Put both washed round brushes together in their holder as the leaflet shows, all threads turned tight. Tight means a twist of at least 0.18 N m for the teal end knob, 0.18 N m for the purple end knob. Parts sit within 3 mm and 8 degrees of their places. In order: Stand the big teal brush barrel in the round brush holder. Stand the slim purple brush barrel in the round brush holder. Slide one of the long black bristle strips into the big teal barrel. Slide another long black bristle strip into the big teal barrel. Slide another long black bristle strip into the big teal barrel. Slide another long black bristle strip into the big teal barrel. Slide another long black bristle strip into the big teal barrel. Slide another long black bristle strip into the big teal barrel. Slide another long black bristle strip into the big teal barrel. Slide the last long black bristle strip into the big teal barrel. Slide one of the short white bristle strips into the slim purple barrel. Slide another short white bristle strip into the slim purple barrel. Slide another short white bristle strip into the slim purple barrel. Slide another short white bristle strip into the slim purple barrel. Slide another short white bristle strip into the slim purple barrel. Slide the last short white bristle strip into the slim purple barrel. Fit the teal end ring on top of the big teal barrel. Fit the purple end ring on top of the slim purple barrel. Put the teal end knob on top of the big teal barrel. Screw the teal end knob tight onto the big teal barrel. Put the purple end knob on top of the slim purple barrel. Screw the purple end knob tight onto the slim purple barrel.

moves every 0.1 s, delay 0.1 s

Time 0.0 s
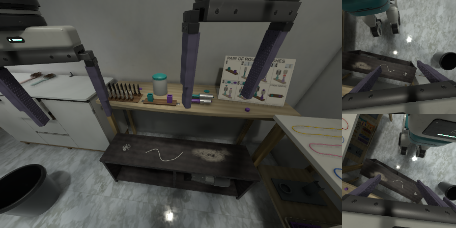C538 R526534306500600500403500475128e595483281 L446547308500600500403500475128e397493252 E486538

hold
R500500501500501500500
R500502502500503501500
R500505505499507502500e504507506
R500507509499512503500e506512511
R501510514499518504500e508515513
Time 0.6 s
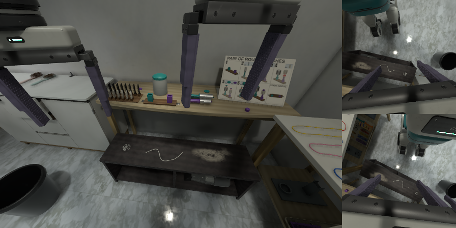C538 R526535307498600499401498483128e596485283 L446547308500600500403500475128e397493252 E486538

R501513516498523505500e511519515
R502516518497527506500e512524516
R503519521496530506500e514527515
R505521523495533506500e515530514
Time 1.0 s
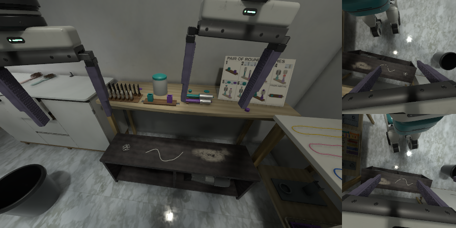C538 R526541315490599498403490520128e601495290 L446547308500600500403500475128e397493252 E486538

R507523524494536506500e517532512
R509524524493539506500e518533509
R511525523493539506500e518532506
R513526522493538505500e517531503
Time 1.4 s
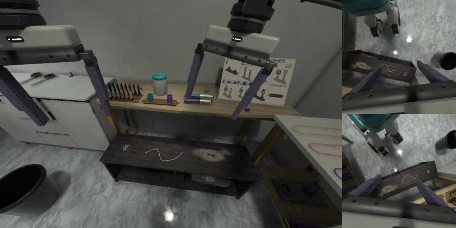C538 R530551325479598497430487570128e609509294 L446547308500600500403500475128e397493252 E486538

R515525521493537504500e516529500
R516523519493535503500e514526498
R515521516493531503500e513522496
R514518513494527502500e510517496
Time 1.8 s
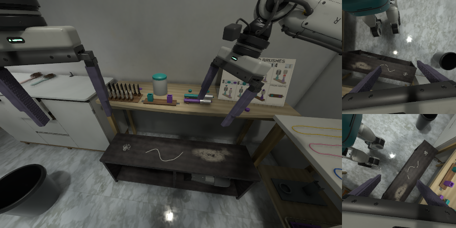C538 R536562334472596500477494597128e615521294 L446547308500600500403500475128e397493252 E486538

R513515510496522501500e509513495
R510511507497516501500e507511496
R506507504498509500500e503507499
hold
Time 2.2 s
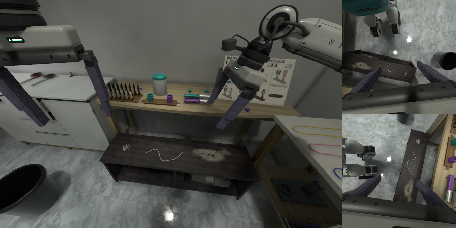C538 R541568338470595502507500600128e618525292 L446547308500600500403500475128e397493252 E486538

hold
hold
hold
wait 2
L499500500500498500500
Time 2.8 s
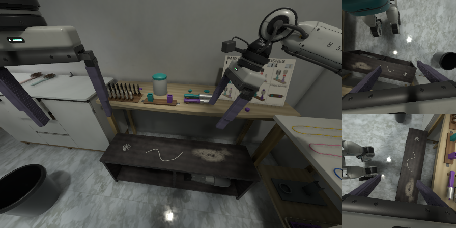C538 R541568338471596502508500600128e618525292 L446547308500600500403500475128e397493252 E486538

L497501500500494500500
L496502500501491500500
L495502500501488500500
L493503500501485500500e495505499
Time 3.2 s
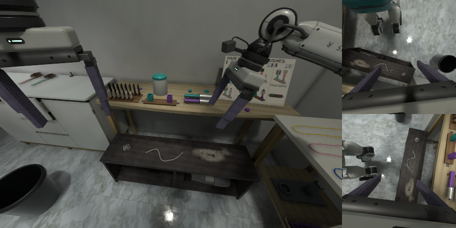C538 R541568338471596502508500600128e618525292 L444547308500600501406500466128e396493251 E486538

R500500501 L491503501501482500500e493506499
L490504501501479500500e493505497
L490504500501476500500e493504496
L489505500501474499500e492505495
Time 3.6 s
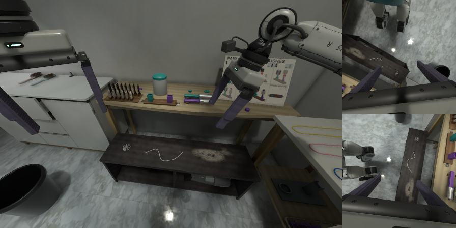C538 R541568338471596502508500600128e618525292 L441549308500600502420501440128e393495250 E486538

L488506500501472499500e491506494
L487507500501470499500e491507494
L486507500502468499500e491507494
L486506499502466499500e490507493
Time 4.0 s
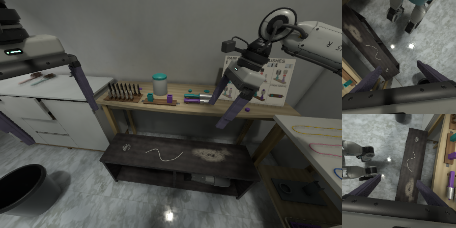C538 R541568338471596502508500600128e618525292 L435551308500600504454503411128e389498247 E486538

L486507499502465499500e490507493
L486508499502464499500e490507492
L485508498502463498500e490508492
L485507498502463498500e490508491
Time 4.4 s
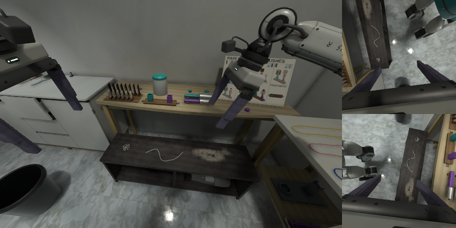C538 R541568338471596502508500600128e618525292 L429555307499600507506507400128e384501243 E486538

L486507498502463498500e491508491
L486508498502463497500e491508491
L487508498502464497500e491509491
L487508498502465497500e492508491
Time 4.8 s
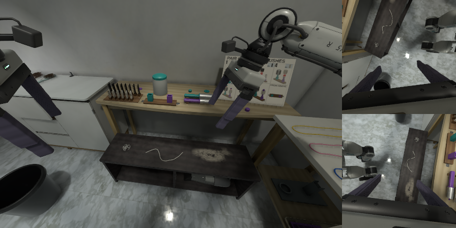C538 R541568338471596502508500600128e618525292 L423558306498600509559508420128e380505240 E486538

L488508497502466497500e492508491
L488507497503467497500e492508491
L489507497502469497500e493507492
L490507497502471497500e494507493
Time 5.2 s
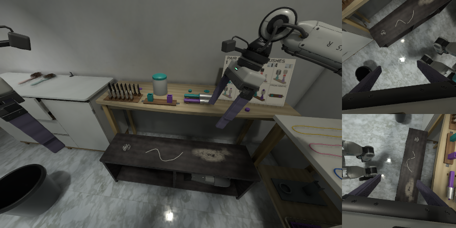C538 R541568338471596502508500600128e618525292 L417562305498599512591507459128e377508236 E486538

L491506497502474498500e495507493
L492506497502476498500
L493505498501478498500
L494504498501481497500
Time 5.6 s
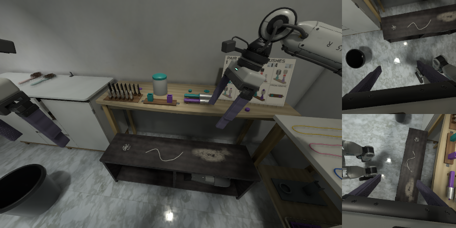C538 R541568338471596502508500600128e618525292 L413564304497599513600504497128e375510233 E486538

L495503498501484498500
L496503499501487499500
L497502499501491499500
L497502499501494499500
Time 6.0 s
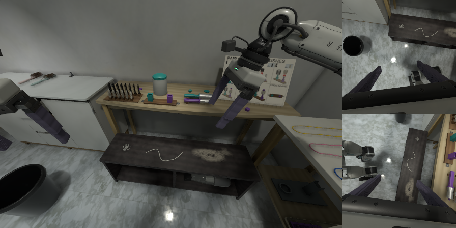C538 R541568338471596502508500600128e618525292 L411566303496599514598501520128e374512231 E486538

hold
L500500500500499500500
hold
hold
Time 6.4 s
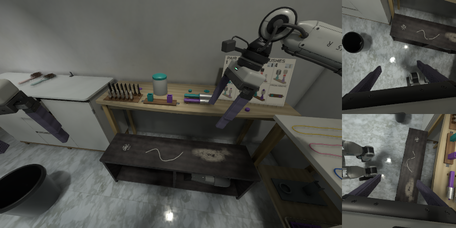C538 R541568338471596502508500600128e617525292 L411566303496599515597500525128e374512231 E486538

hold
B504500504
B513500513
B524501525
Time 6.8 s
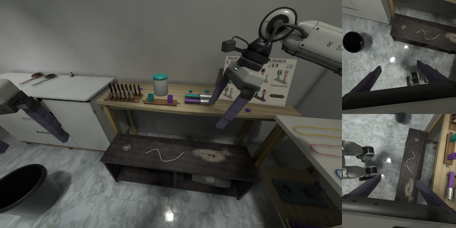C538 R541568338471596502508500600128e617525293 L411566303496599515597500524128e374512231 E486538

B535501537
R498501501500500500500 L499501500 B545502547
L499501500 B553502554
B559503561
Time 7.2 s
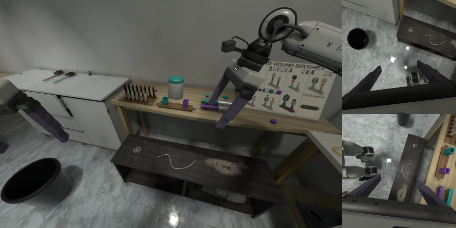C538 R541568338471596502508500600128e617525293 L411566303496599515597500524128e374512231 E486538

B563504566
B565504568
B565504567
B563504565
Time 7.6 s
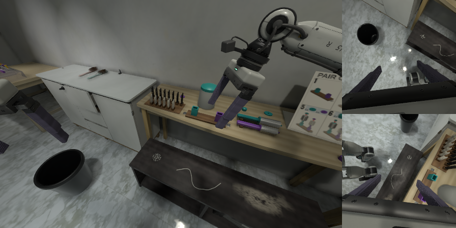C538 R541568338471596502508500600128e617525292 L411566303496599515597500524128e374512230 E486538

B559504561
B553503555
R500499499 B545502547
B535501538
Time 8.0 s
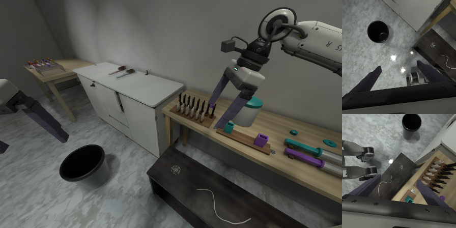C539 R541568338471596502508500600128e617525292 L411566303497599514597500524128e374512230 E486538

B524501527
R501499499 B513500514
R502499499 L501499500 B504500502
B500500489
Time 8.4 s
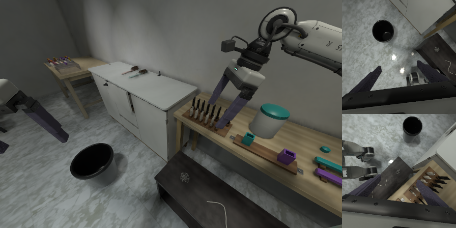C538 R541568338471596502508500600128e618525292 L411566303496599514597500524128e374512230 E486538

B499500476
L501500501 B500500463
R501500500 B501500452
R501500500500501500500 B501500442
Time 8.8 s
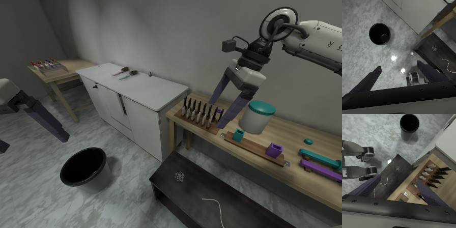C538 R542568338471596502508500600128e618525292 L411566303496599515597500524128e374512231 E486538

R501500500 B500500434
B500500429
L501500501 B500500426
B500500426
